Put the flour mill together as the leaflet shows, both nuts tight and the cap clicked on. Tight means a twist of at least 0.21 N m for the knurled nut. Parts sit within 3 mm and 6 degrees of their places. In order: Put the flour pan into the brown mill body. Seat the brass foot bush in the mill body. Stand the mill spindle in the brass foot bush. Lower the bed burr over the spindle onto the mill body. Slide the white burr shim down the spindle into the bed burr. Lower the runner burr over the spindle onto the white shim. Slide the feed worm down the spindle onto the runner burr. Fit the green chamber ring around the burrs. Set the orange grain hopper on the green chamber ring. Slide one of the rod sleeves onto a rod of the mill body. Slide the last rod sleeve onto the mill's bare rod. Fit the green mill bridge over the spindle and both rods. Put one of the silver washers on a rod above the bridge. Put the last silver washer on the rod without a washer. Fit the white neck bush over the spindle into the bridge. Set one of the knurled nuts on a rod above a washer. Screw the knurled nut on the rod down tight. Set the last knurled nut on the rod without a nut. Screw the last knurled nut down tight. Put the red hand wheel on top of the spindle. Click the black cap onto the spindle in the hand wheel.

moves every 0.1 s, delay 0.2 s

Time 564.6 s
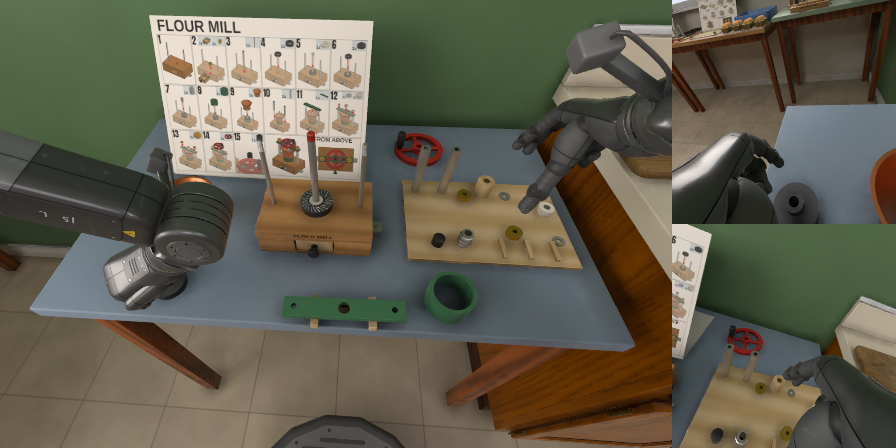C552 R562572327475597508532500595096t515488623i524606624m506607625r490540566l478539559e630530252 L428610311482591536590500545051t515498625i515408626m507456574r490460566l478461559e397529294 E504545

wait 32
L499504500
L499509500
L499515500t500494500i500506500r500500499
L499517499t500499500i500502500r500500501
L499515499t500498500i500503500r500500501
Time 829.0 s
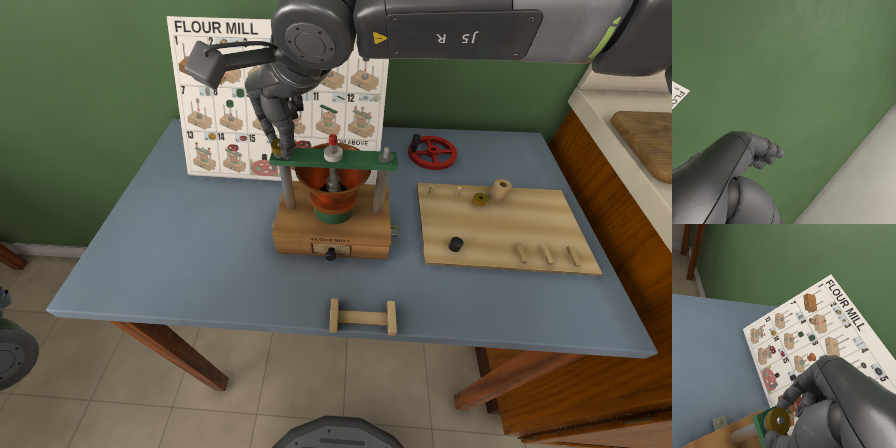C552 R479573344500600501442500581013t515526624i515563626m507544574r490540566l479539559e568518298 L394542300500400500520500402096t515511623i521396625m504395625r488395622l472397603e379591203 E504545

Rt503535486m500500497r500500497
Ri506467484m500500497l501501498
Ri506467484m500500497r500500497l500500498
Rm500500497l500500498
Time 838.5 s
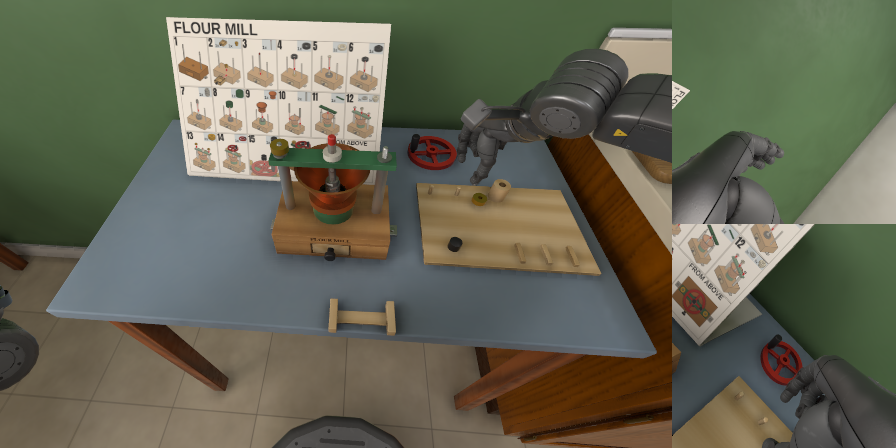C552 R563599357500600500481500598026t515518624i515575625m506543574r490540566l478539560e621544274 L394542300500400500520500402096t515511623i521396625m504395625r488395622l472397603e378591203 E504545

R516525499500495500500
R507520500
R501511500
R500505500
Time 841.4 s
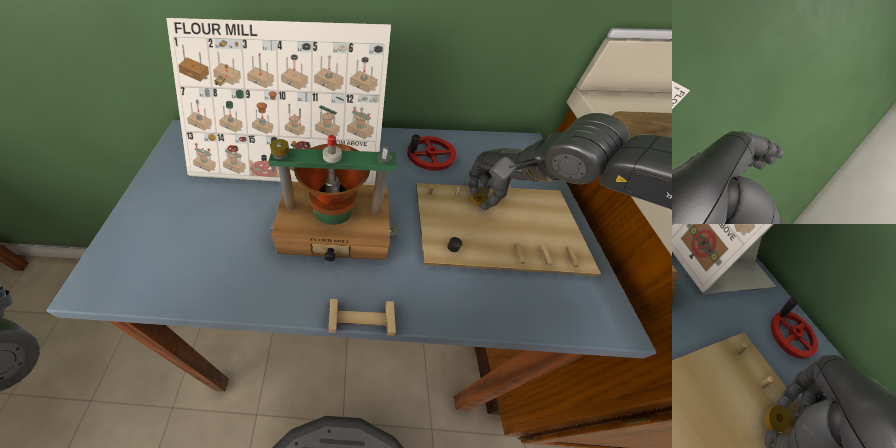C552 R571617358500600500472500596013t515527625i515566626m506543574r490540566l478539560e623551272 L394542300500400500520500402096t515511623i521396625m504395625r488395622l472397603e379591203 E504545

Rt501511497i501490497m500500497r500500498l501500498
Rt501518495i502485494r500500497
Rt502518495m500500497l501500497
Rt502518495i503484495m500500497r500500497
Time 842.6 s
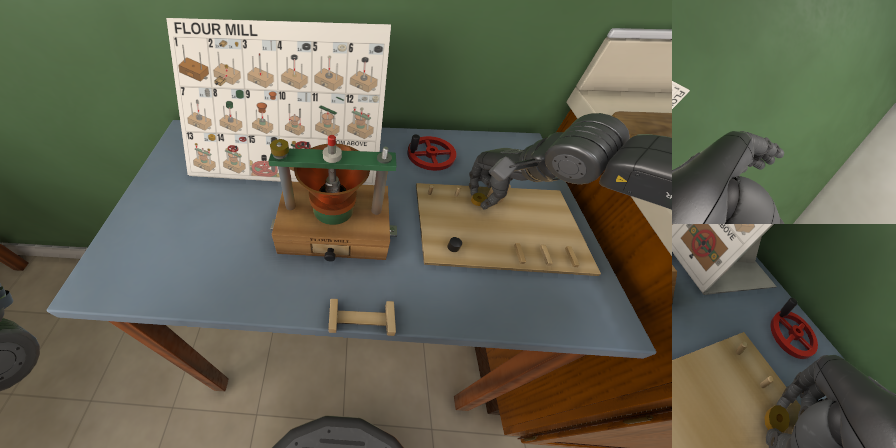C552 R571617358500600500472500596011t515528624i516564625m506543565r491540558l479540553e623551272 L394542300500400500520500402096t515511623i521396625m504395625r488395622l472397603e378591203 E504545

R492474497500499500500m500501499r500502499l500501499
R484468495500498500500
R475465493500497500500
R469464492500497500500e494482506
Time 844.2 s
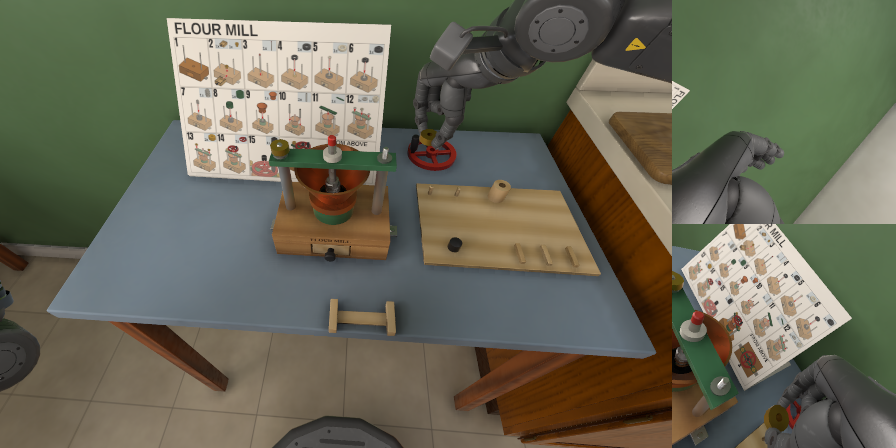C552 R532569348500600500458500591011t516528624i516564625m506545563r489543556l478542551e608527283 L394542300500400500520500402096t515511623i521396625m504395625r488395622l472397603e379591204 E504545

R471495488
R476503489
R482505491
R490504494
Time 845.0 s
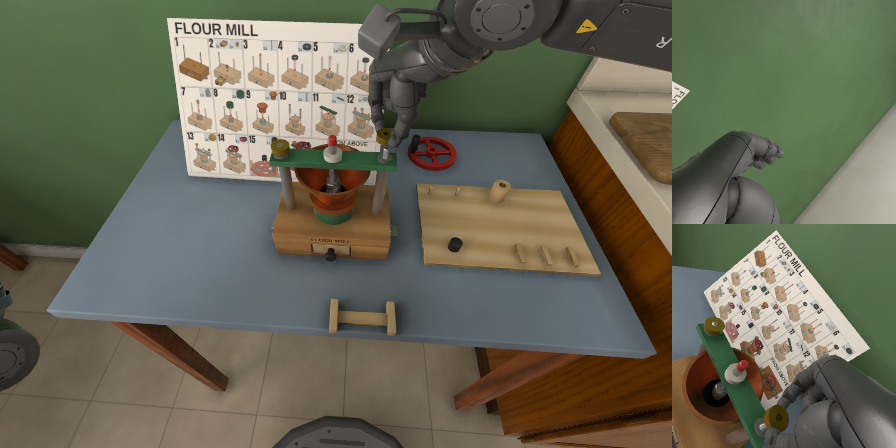C552 R517566342500600500457500590011t516528624i516564625m506545563r489543556l478542551e601524287 L394543300500400500520500402096t515511623i521396625m504395625r488395622l472397603e379591203 E504545

hold
hold
R502499499
hold
Rt501517495
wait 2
R502500500
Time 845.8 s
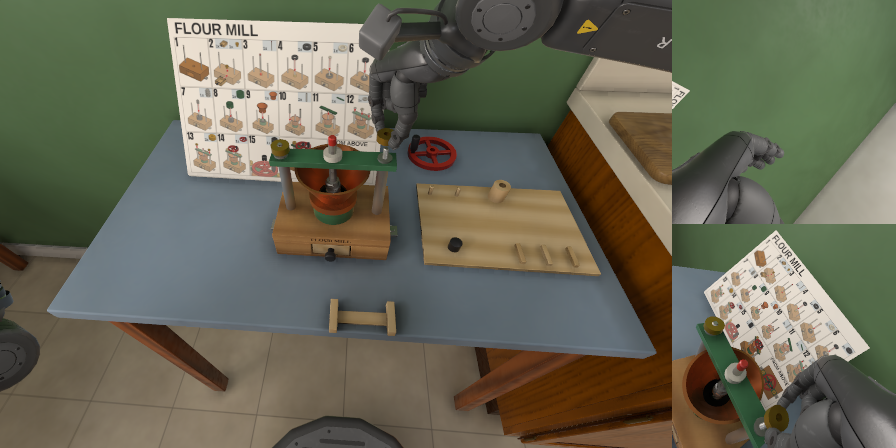C552 R518566342500600500457500590011t516528624i516564625m506545563r489543556l478542551e601524287 L394543300500400500520500402096t515511623i521396625m504395625r488395622l472397603e379591203 E504545

R502502499502500500500
R503504498
R502505498
R502505499
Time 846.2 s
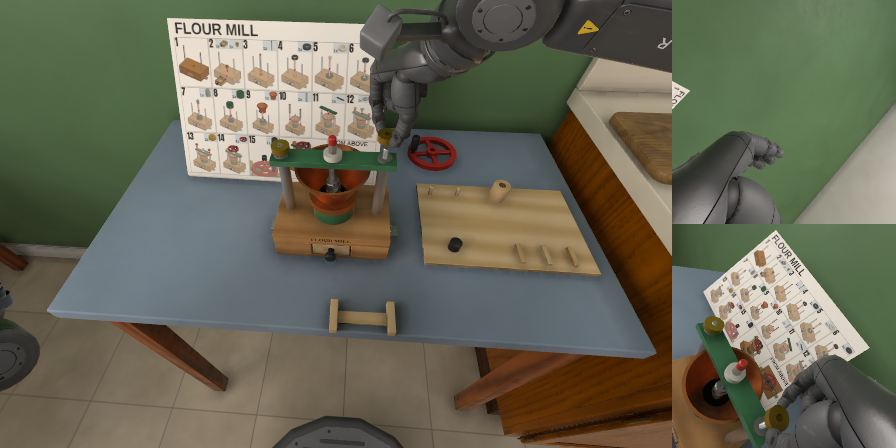C552 R518567342500600501457499590011t515528624i516564625m506545563r489543556l478542551e602524287 L394543300500400500520500402096t515511623i521396625m504395625r488395622l472397603e379591203 E504545

R501505500
R501505500
R501505500
R501505500
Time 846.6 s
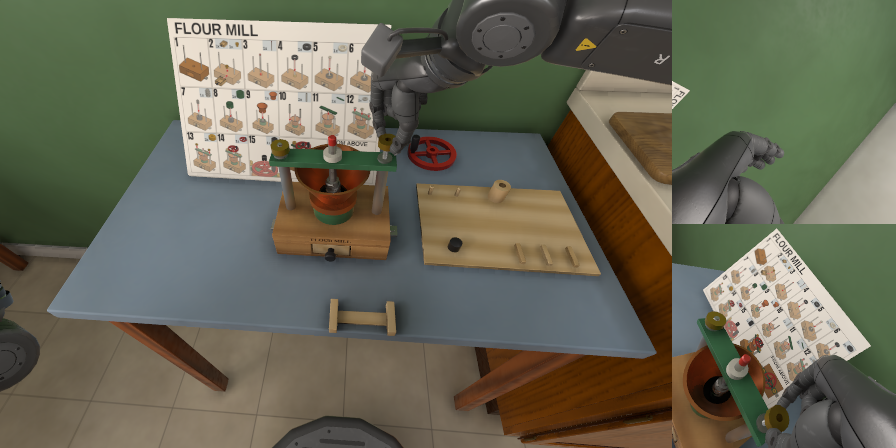C552 R518569342500600502457498590011t515528624i516564625m506545563r489543556l478542551e602525287 L394543300500400500520500402096t515511623i521396625m504395625r488395622l472397603e379591203 E504545

R501505500
R501504499
hold
hold
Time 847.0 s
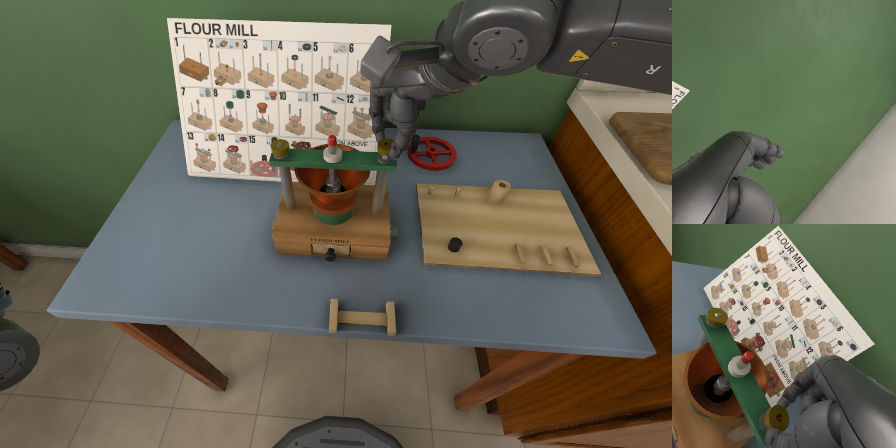C552 R518571342500600502457498590011t515528624i516564625m506545563r489543556l478542551e602526287 L394543300500400500520500402096t515511623i521396625m504395625r488395622l472397603e379591203 E504545

hold
Rt502512497i501487496
Rt501504499i500496499
Rt500499500i500501500
Rt500499500
Rt500498500i500501500
Rt500498500i500502500
Rt500495500i500505500m500499502r500499501l500499501
Rm500499505r500499502l500500503
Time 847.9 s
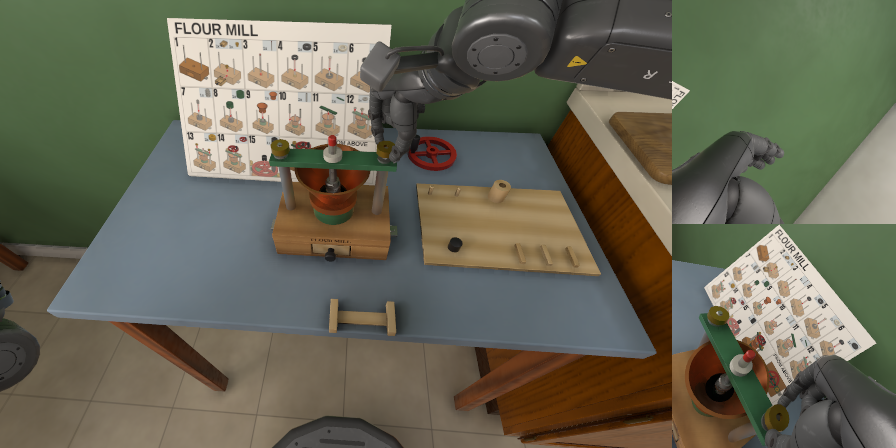C552 R518572341500600502457498590015t515526624i516568626m506545563r489543556l478542551e602526287 L394543300500400500520500402096t515511623i521396625m504395625r488395622l472397603e379591203 E504545

Rm500498507r500498506l500499504
Rm500499507r500499504l501498506
Rm500500506r501497504
Ri499500499r501498503l501500502
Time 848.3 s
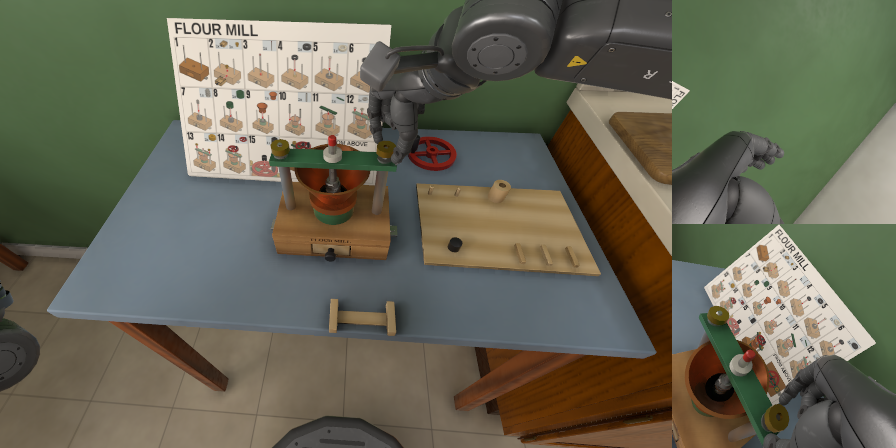C552 R518572341500600502457498590020t515522624i516572626m506543569r490541560l478541555e602526287 L394543300500400500520500402096t515511623i521396625m504395625r488395622l472397603e379591203 E504545

R502500500r500499503l501500502
R507501496i499500500
R513502493e511499491
R516501491r500501501
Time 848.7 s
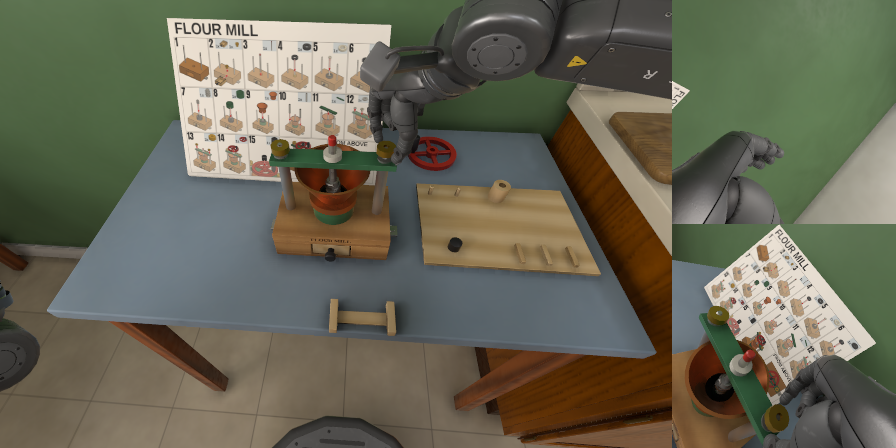C552 R519572341500600502457498590021t515522624i515572625m506544574r490539564l479540559e603526287 L394543300500400500520500402096t515511623i521396625m504395625r488395622l472397603e379591203 E504545

R514500492i500499500r500501501
R510500491r500501501
R507499490i501496499
R504499488i501494499
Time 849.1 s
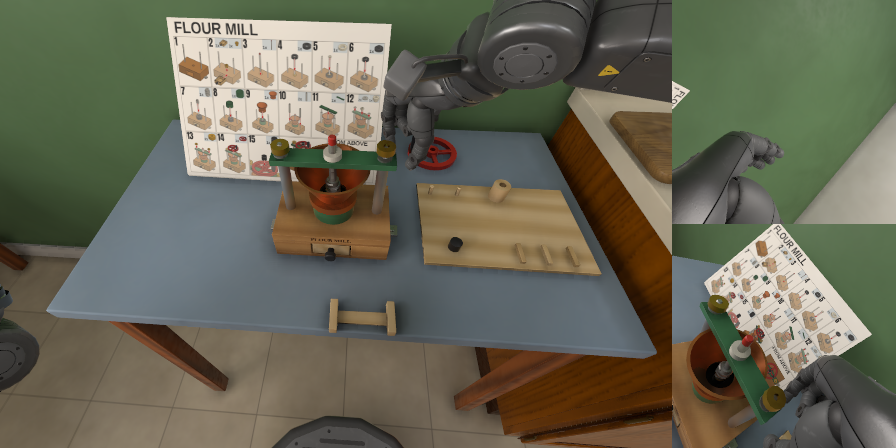C552 R523572338500600502457498590023t515522624i514576626m506544574r490540565l479540559e607526283 L394542300500400500520500402096t515511623i521396625m504395625r488395622l472397603e379591203 E504545

R500499486i501493499
R495499486i502492499
R491499487
R486499490500498500500i502493499
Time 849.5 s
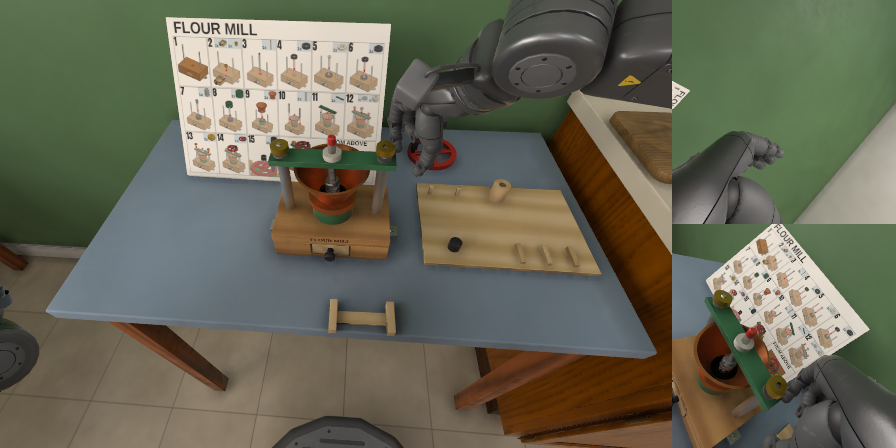C552 R525572335500600502458498591023t515522624i514575625m506544574r490540566l479540559e609526282 L394542300500400500520500402096t515511623i521396625m504395625r488395622l472397603e378591203 E504545

R484500494i502498500
R485500500i501502501
R487501505i500505502
R491500510i499507502
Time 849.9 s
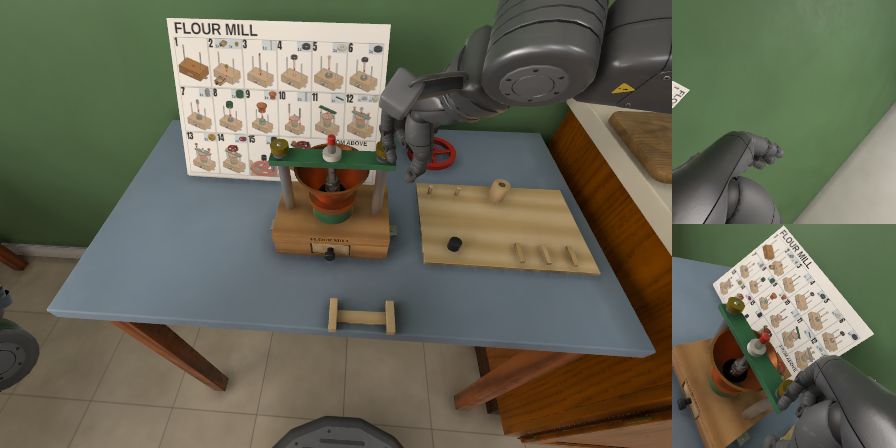C552 R520572332500600502456498590017t515522624i517564624m506544574r490540566l479540559e606525284 L394542300500400500520500402096t515511623i521396625m504395625r488395622l472397603e379591204 E504545

R494500512i499508501
R499500513i498510501
R503500514i498511501
R508500514i498510501
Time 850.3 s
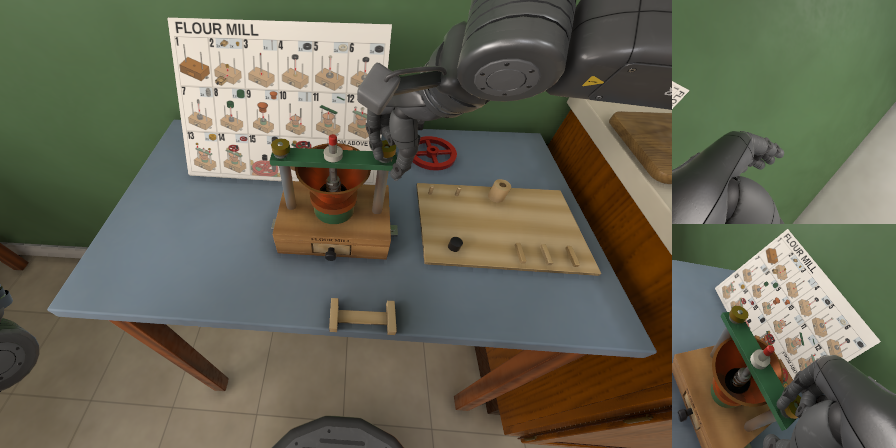C552 R517572335500600502456498590018t515522624i517566625m506544574r490540566l479540559e604525286 L394542300500400500520500402096t515511623i521396625m504395625r488395622l472397603e379591204 E504545

R512500513i497508501
R514501508
R514500503i499499500
R512499499i501496499
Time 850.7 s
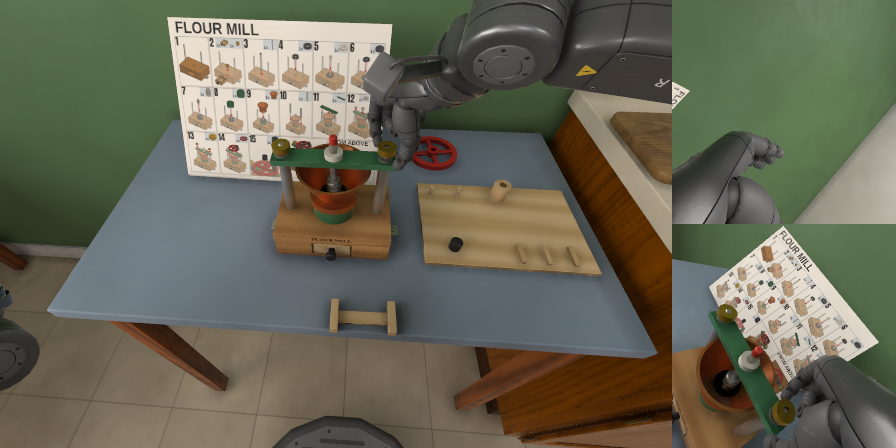C552 R519572339500600502456498590024t515522624i514577626m506544574r490540566l479540559e604526286 L394542300500400500520500402096t515511623i521396625m504395625r488395622l472397603e379591203 E504545

R511499496i501494499
R510499493
R508500490i501495500
R505500487i501493500
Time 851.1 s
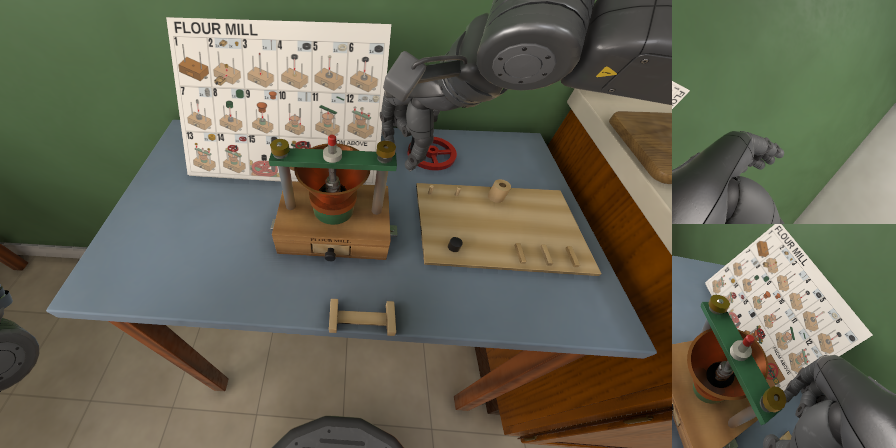C552 R523572339500600502456498590023t515522624i514576625m506544574r490540566l479540559e607527284 L394542300500400500520500402096t515511623i521396625m504395625r488395622l472397603e379591203 E504545

R500499486i501492500e503494495
R495499486i501491499e499493498
R491500487i502492499
R486500489i502494499m500500501
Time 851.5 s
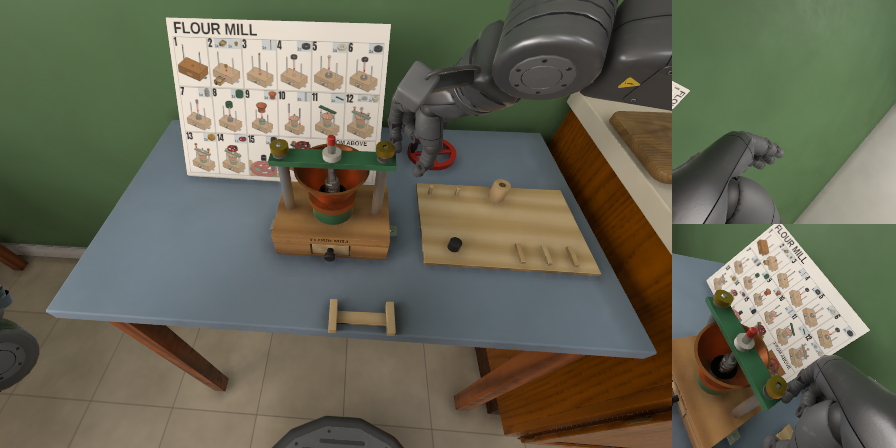C552 R525573335500600502457498590022t515522624i514573626m506544574r490540566l479540559e609526281 L394542300500400500520500402096t515511623i521396625m504395625r488395622l472397603e378591203 E504545

R484500494500499500500
R485500501i501503501
R487501505i500505501
R491501509i500507501
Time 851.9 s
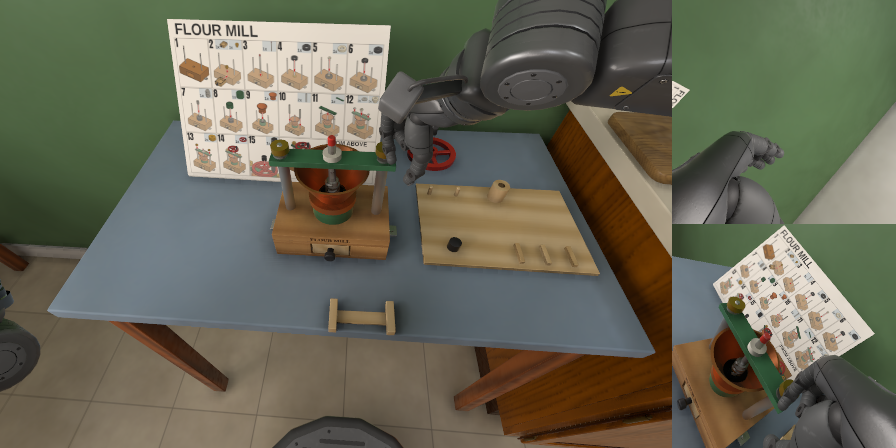C552 R520573332500600503457498590017t515522624i516564624m506543574r490540566l479540559e606525284 L394543300500400500520500402096t515511623i521396625m504395625r488395622l472397603e379591204 E504545

R494500512i499509501
R498500514i499511502
R503500515i498512502
R508501514i498511501
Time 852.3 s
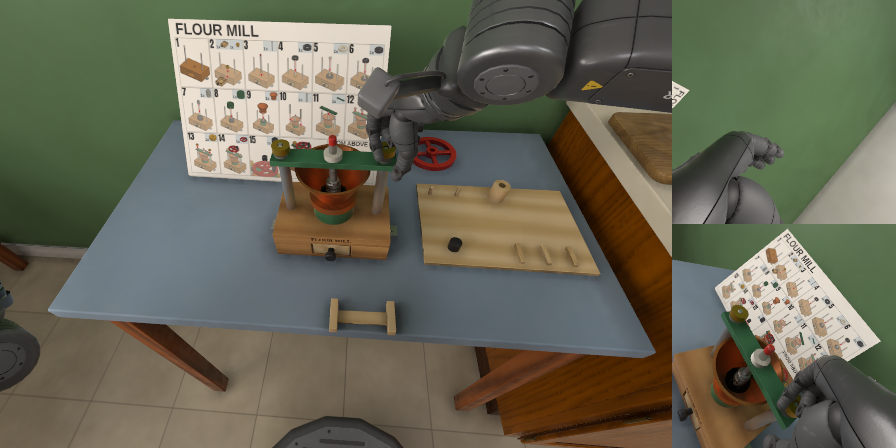C552 R517573335500600502456498590017t515522624i517565624m506544575r490540566l479540559e604525286 L394543300500400500520500402096t515511623i521396625m504395625r488395622l472397603e379591204 E504545

R512500512i498509501
R513500508i498503500
R513499504i498499500
R511499499i500495499
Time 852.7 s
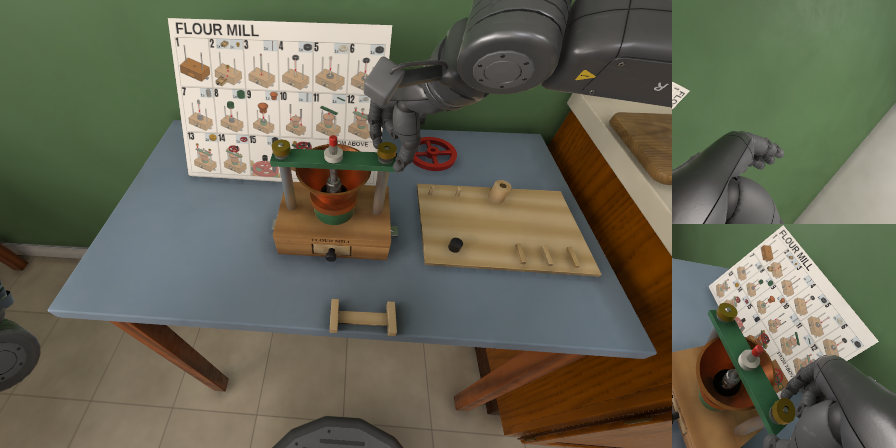C552 R519573339500600502456498590024t515522624i515578626m506544575r490540566l479540559e604526286 L394543300500400500520500402096t515511623i521396625m504395625r488395622l472397603e379591203 E504545

R511499496i501494499
R509500492i501495500
R508500490i501495500
R505500487i501494500
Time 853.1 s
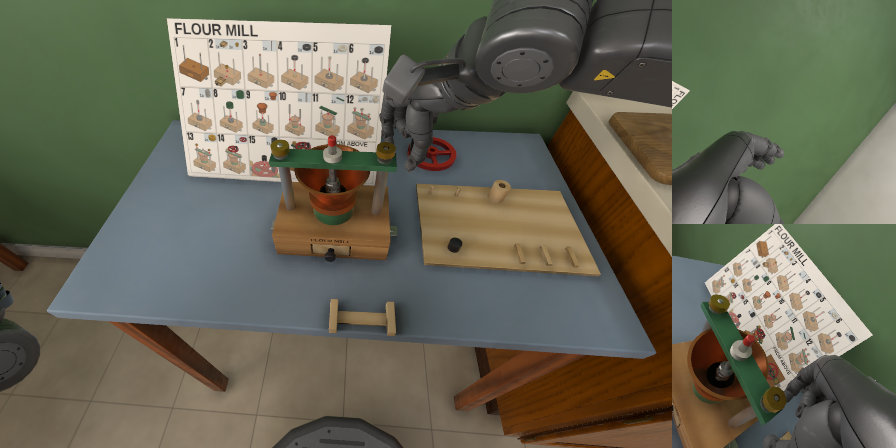C552 R523573339500600502457498590023t515522624i514576626m506544574r490540566l479540559e607527284 L394543300500400500520500402096t515511623i521396625m504395625r488395622l472397603e379591203 E504545

R501500486i501492499
R496500486i501491499
R491500487i502490499
R486500489
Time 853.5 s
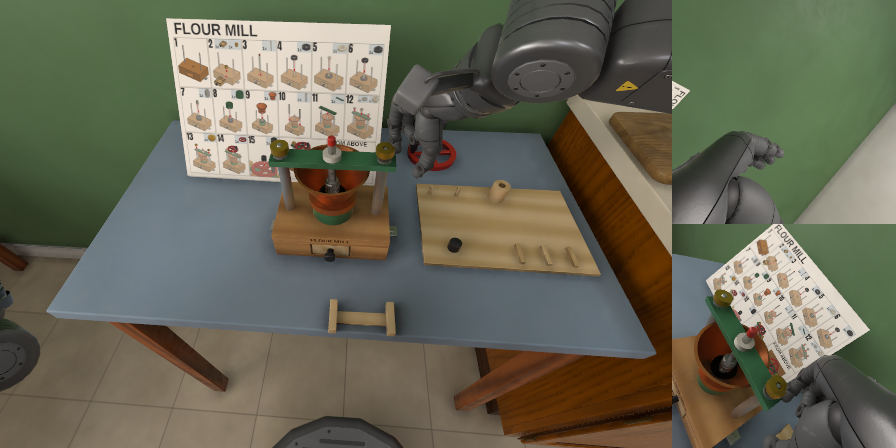C552 R525573335500600503457497590022t515522624i514575625m506543574r490540566l479540559e609527282 L394543300500400500520500402096t515511623i521396625m504395625r488395622l472397603e378591203 E504545

R483500494i502497500
R485500500i501502500
R487501505i501505501
R491501509i500507501
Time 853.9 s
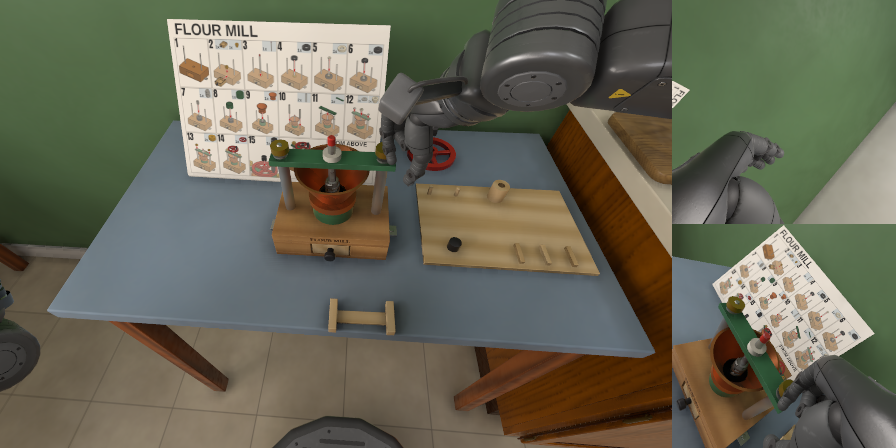C552 R520573333500600503457498590017t515522624i516563624m506544574r490540566l479540559e606526284 L394543300500400500520500402096t515511623i521396625m504395625r488395622l472397603e379591204 E504545

R494501511i499508501
R498500509i498510501
Ri498511502
Ri498509501
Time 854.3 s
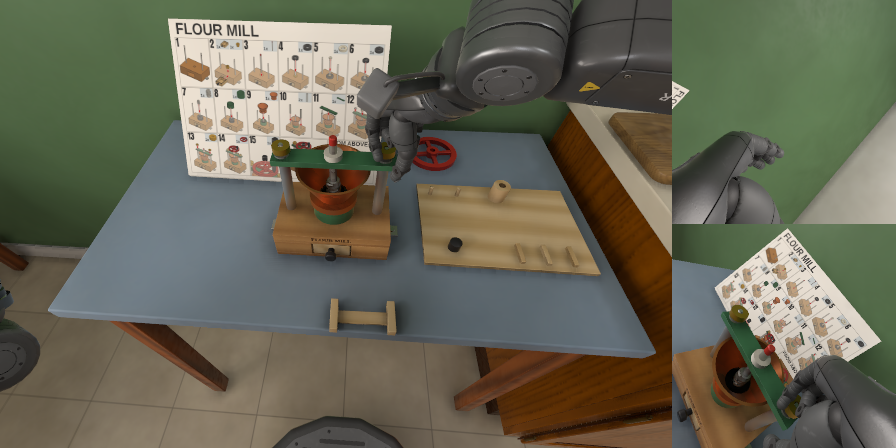C552 R517573335500600502456498590018t515522624i517566624m506544575r490540566l479540559e604526286 L394543300500400500520500402096t515511623i521396625m504395625r488395622l472397603e379591204 E504545

Ri498508501
hold
Ri498504500
Ri498502500
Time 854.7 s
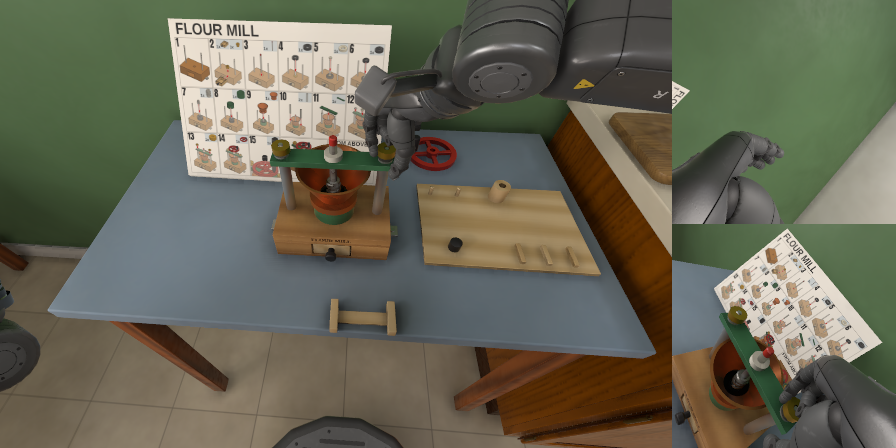C552 R517573335500600502456498590022t515522624i516574626m506544575r490540566l479540559e603526287 L394543300500400500520500402096t515511623i521396625m504395625r488395622l472397603e379591204 E504545

Ri498501500
Ri498500500
Ri498499500
R504500502i499498500
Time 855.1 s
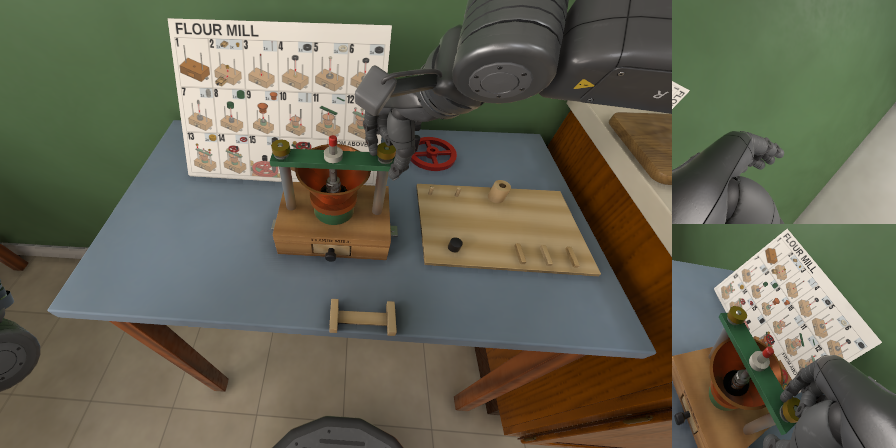C552 R517573335500600502456498590023t515522624i515576626m506544575r490540566l479540559e603526287 L394543300500400500520500402096t515511623i521396625m504395625r488395622l472397603e379591204 E504545

R504500506i499497500
R506499510e498497500
R509499511i499497500
R512499510
R514500506i499496499
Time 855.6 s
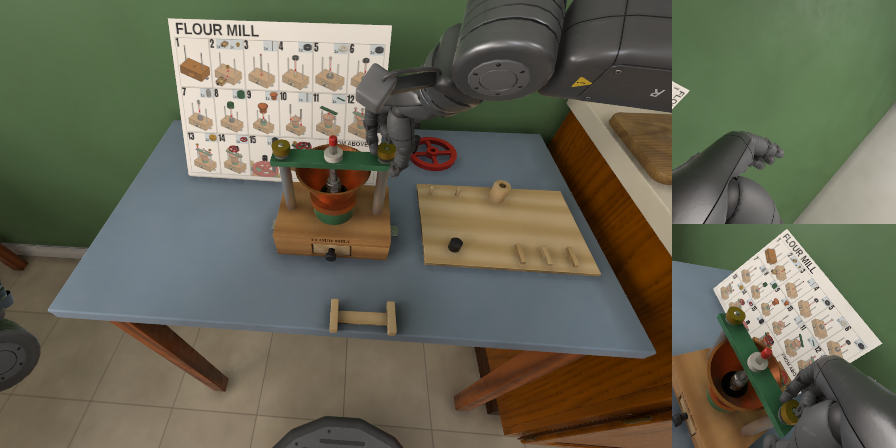C552 R517573337499600502456498590022t515522624i515574626m506544574r490540566l479540559e603526287 L394543300500400500520500402096t515511623i521396625m504395625r488395622l472397603e379591204 E504545

R514500503
R514500499i500494499
R512500495
R510499491i501494499
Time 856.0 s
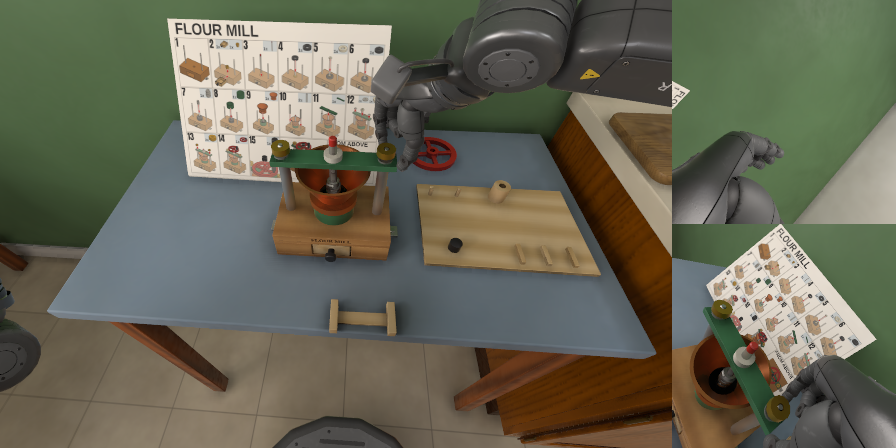C552 R521573340500600502456498590023t515522624i514575626m506544574r490540566l479540559e605526285 L394543300500400500520500402096t515511623i521396625m504395625r488395622l472397603e379591203 E504545

R507499488i501495499
R503499487
R500499486i501494499
R495499487
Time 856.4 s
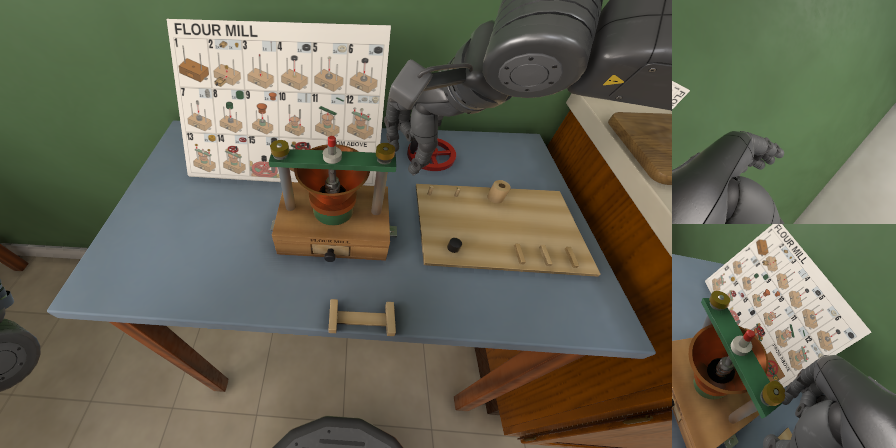C552 R524573338500600502457498590022t515522624i514573625m506544574r490540566l479540559e608527283 L394543300500400500520500402096t515511623i521396625m504395625r488395622l472397603e379591203 E504545

R491499488i502495499
R486500491
R485500496i501502501
R486501501i500504501
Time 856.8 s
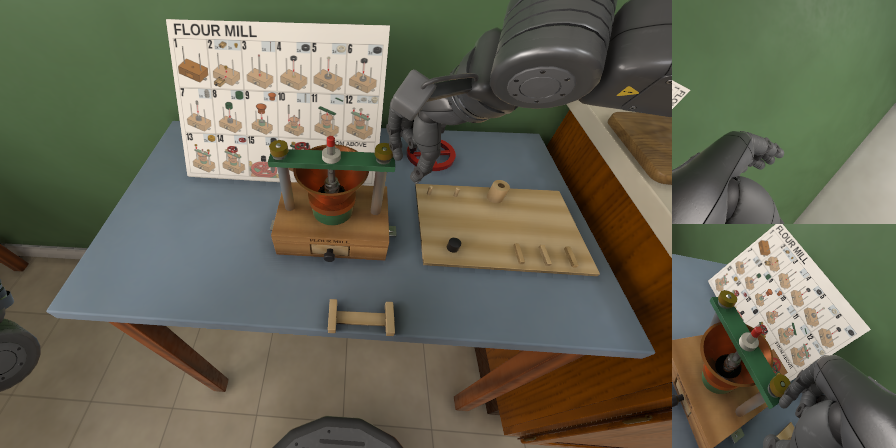C552 R523573334500600503457497590018t515522624i515566624m506544574r490540566l479540559e608527282 L394543300500400500520500402096t515511623i521396625m504395625r488395622l472397603e378591204 E504545

R488501506i500506502
R491501509i499508502
R494501512i499510502
R499501514i498511502
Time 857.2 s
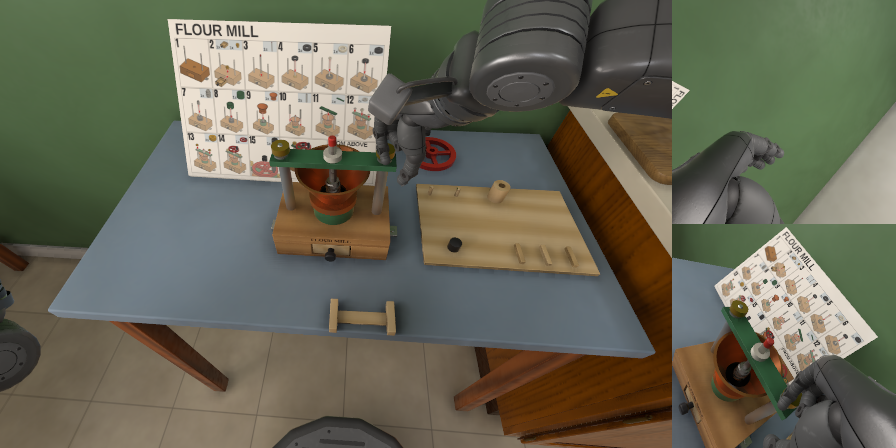C552 R518573333500600502456498590017t515522624i516564624m506544574r490540566l479540559e604526286 L394543300500400500520500402096t515511623i521396625m504395625r488395622l472397603e379591204 E504545

R504501516i498512501
R509501514i498510501
R512500512i498507500
R513500507i498501500
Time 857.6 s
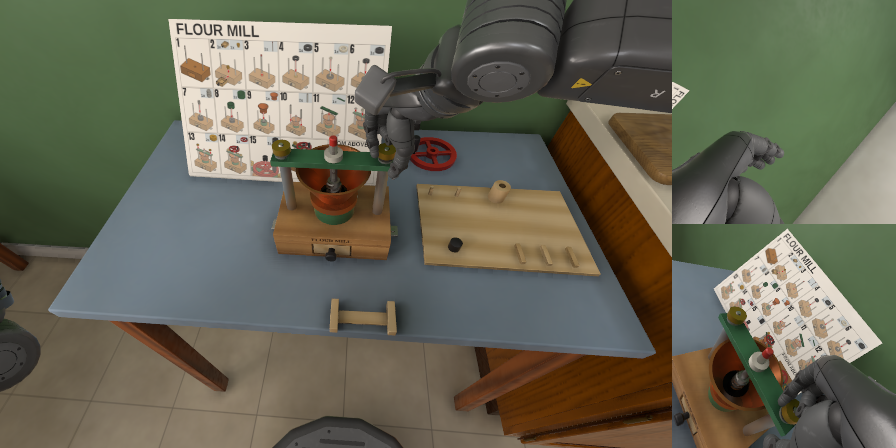C552 R517573337500600502456498590021t515522624i516571626m506544575r490540566l479540559e603526287 L394543300500400500520500402096t515511623i521396625m504395625r488395622l472397603e379591204 E504545

R512499503i500496499
R512499498i501495499
R511499495i501495499
R510500492
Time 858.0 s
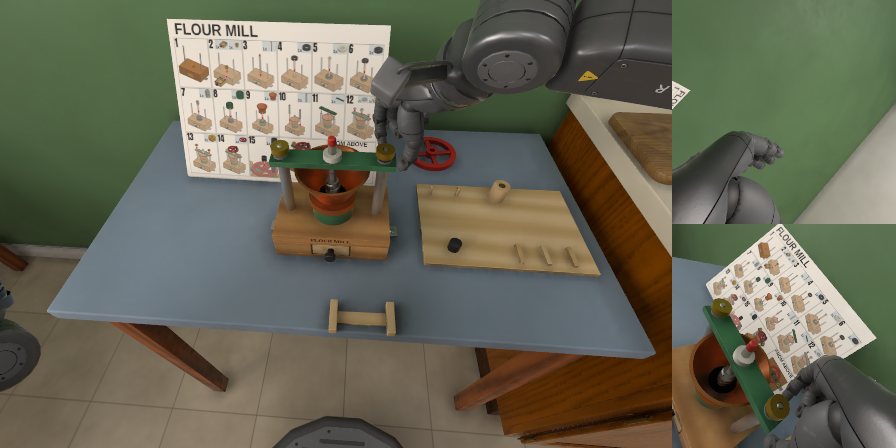C552 R521573340500600502456498590023t515522624i514577626m506544575r490540566l479540559e605527286 L394543300500400500520500402096t515511623i521396625m504395625r488395622l472397603e379591204 E504545

R508500489i501494500
R504500487i501493500e507497493
R500499486i501492500e503494495
R495500486i501491499e499496499
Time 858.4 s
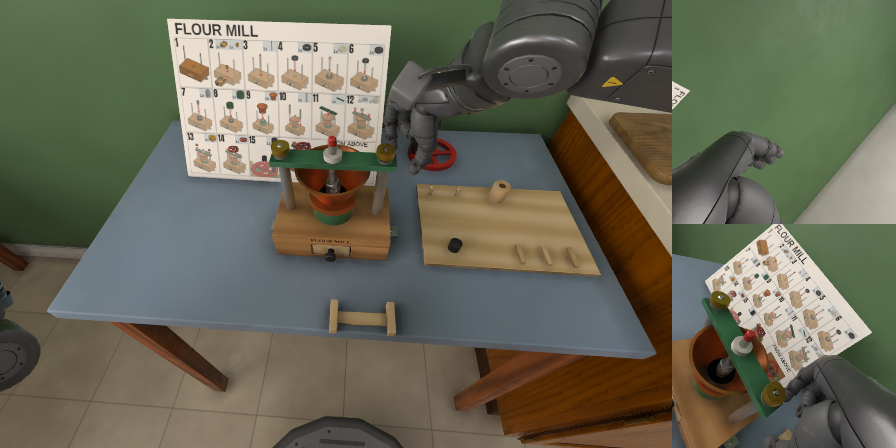C552 R524574338500600503457498590023t515522624i514577625m506544575r490540566l479540559e608528283 L394543300500400500520500402096t515511623i521396625m504395625r488395622l472397603e379591203 E504545

R490499487i502491499e496496502
R486500490
R484500495
R485500501i501503501
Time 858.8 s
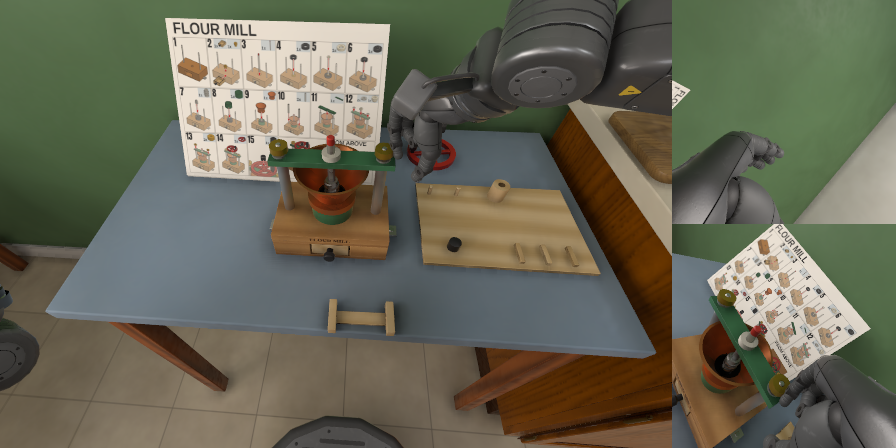C552 R523573333500600503457498590018t515522624i515566624m506543574r490540566l479540559e608526282 L394542300500400500520500402096t515511623i521396625m504395625r488395622l472397603e378591203 E504545

R487500506i501505501
R491500510i500507501
R495500512i499509501
R499500513i499511502
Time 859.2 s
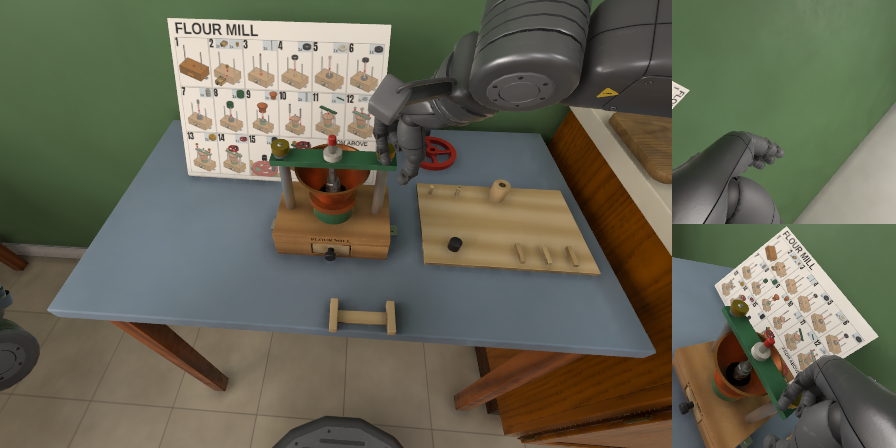C552 R518573333500600502456498590017t515522624i517563624m506544574r490540566l479540559e604525286 L394542300500400500520500402096t515511623i521396625m504395625r488395622l472397603e379591204 E504545

R503500515i498513502
R508501514i498512501
R512501513i498509501
R514500508i498503500
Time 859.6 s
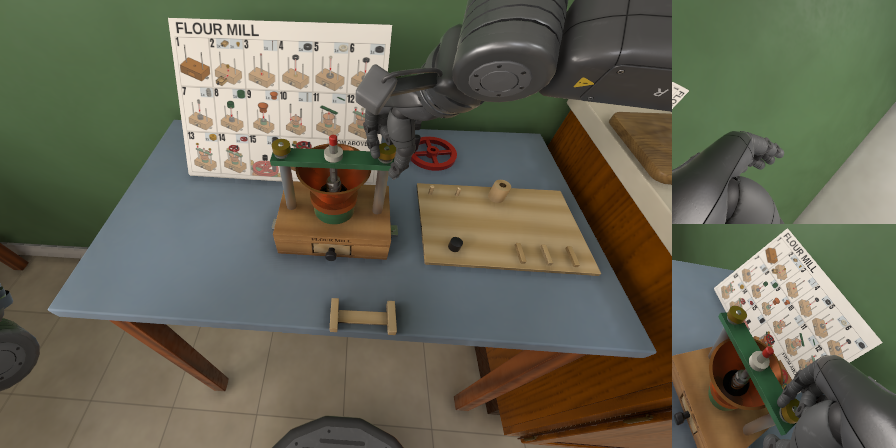C552 R517573336500600502456498590020t515522624i517569625m506544575r490540566l479540559e603526287 L394542300500400500520500402096t515511623i521396625m504395625r488395622l472397603e379591204 E504545

R512499503i499497500
R511499498i500494499
R511499495
R510499492i501495499
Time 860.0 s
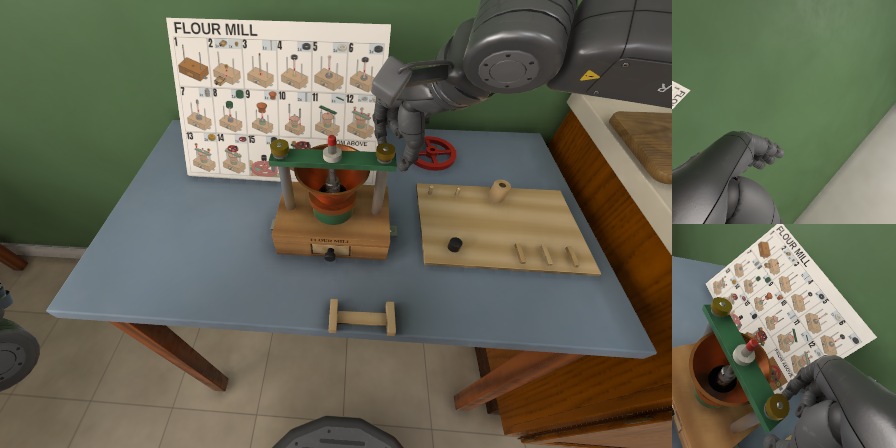C552 R521573340500600502456498590024t515522624i515578626m506544575r490540566l479540559e605527285 L394542300500400500520500402096t515511623i521396625m504395625r488395622l472397603e379591203 E504545

R508499489
R504500487i501493500
R500499486i501492500
R495499486
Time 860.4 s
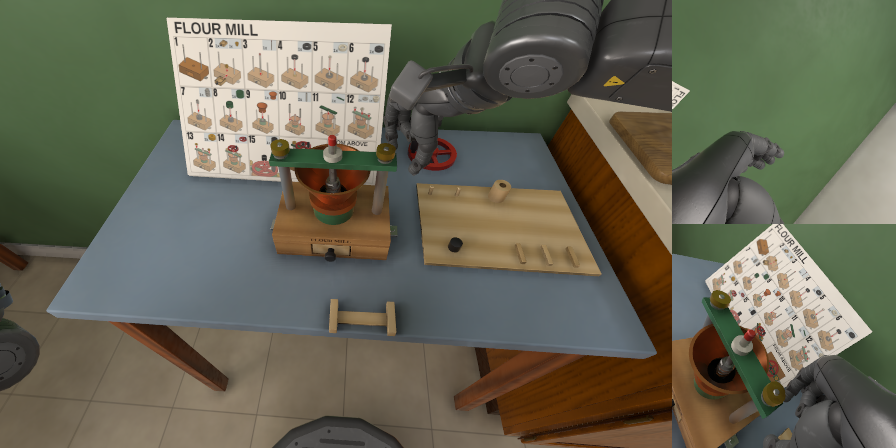C552 R525574337500600502457498590023t515522624i514576625m506544575r490540566l479540559e609527282 L394542300500400500520500402096t515511623i521396625m504395625r488395622l472397603e379591203 E504545

R490499487i502491499
R486500490
R484501496
R485501502i501503500
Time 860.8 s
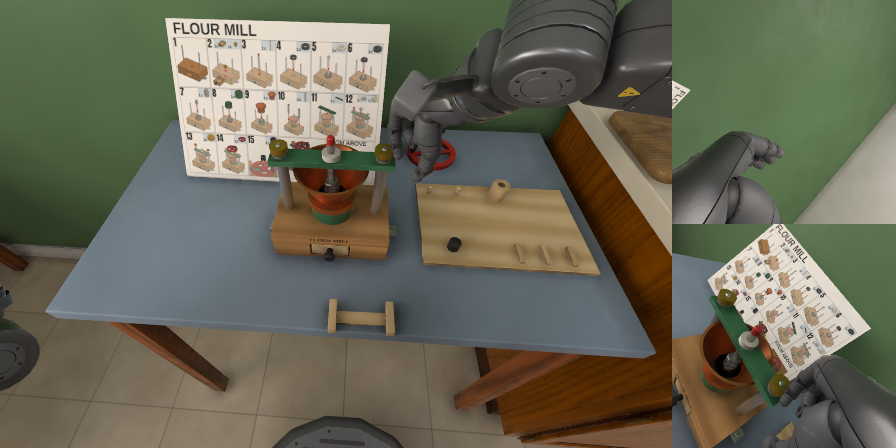C552 R523573333500600503457497590018t515522624i515566625m506543574r490540566l479540559e608527283 L394542300500400500520500402096t515511623i521396625m504395625r488395622l472397603e378591204 E504545

R487501506i500505501
R491501509i500508502e489496507
R495501511i499509502
Ri499511502
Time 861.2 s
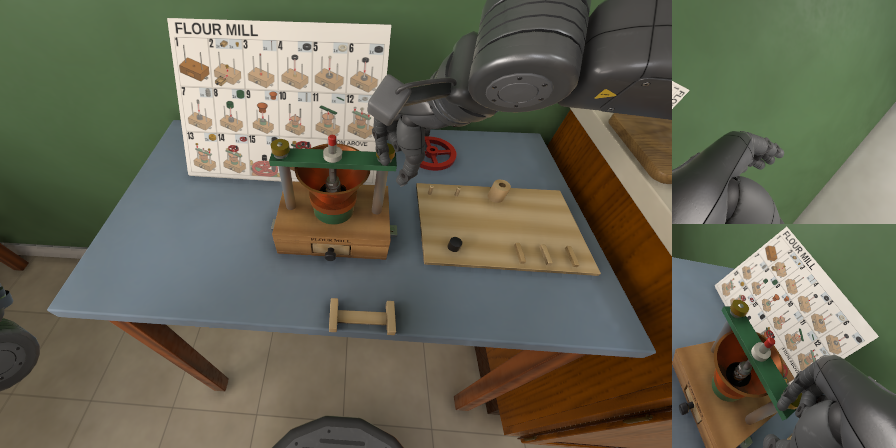C552 R518573333500600502456498590017t515522624i516564624m506544574r490540566l479540559e604526286 L394542300500400500520500402096t515511623i521396625m504395625r488395622l472397603e379591204 E504545

Ri498513502
Ri498514502
Ri497514501
Ri497514501
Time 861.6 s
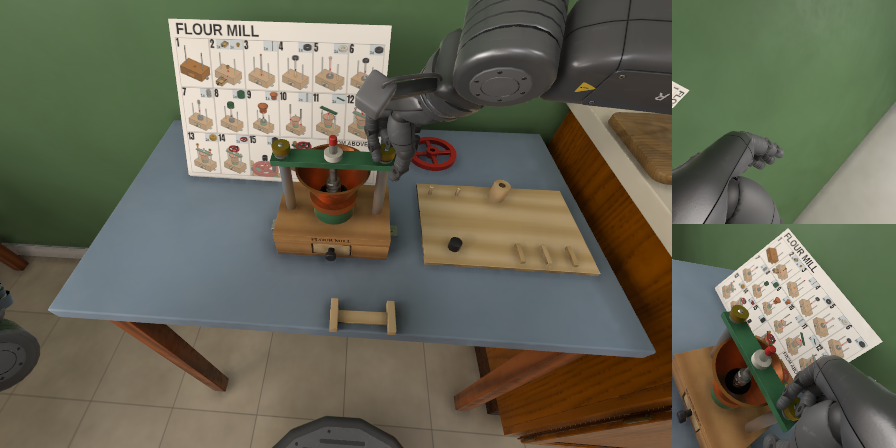C552 R517574335500600502456498590017t515522624i517565625m506544575r490540566l479540559e604525287 L394543300500400500520500402096t515511623i521396625m504395625r488395622l472397603e379591204 E504545

Ri497514500
Ri497514500
Ri497514500
R502500505i497514501
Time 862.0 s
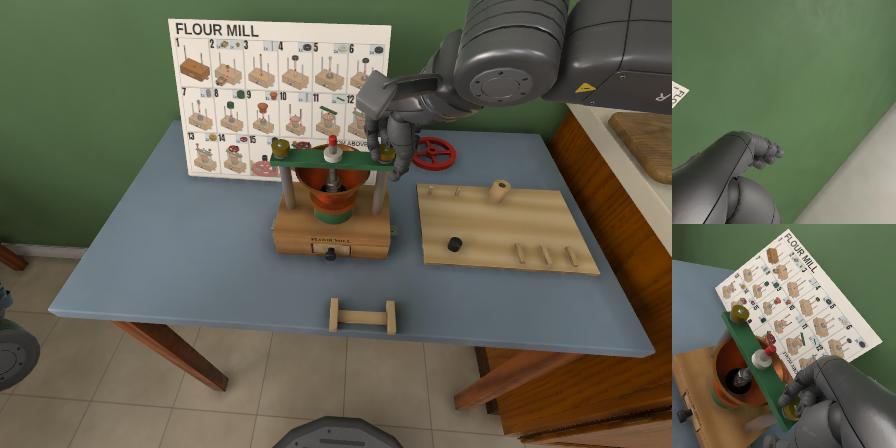C552 R517574335500600502456498590019t515522624i516569625m506544575r490540566l479540559e604525287 L394543300500400500520500402096t515511623i521396625m504395625r488395622l472397603e379591204 E504545

hold
Ri497514501
Ri497510500
R501500503i498502500
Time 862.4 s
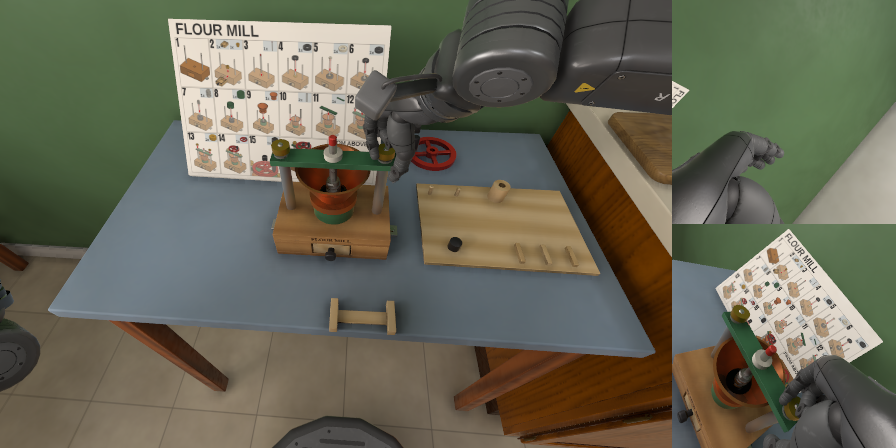C552 R517574335500600502456498590022t515522624i515574626m506544575r490540566l479540559e603525287 L394543300500400500520500402096t515511623i521396625m504395625r488395622l472397603e379591204 E504545

R496500502i501491500
R496499507i502489500
R501499514499500500500
R506498517499497500500i501496499
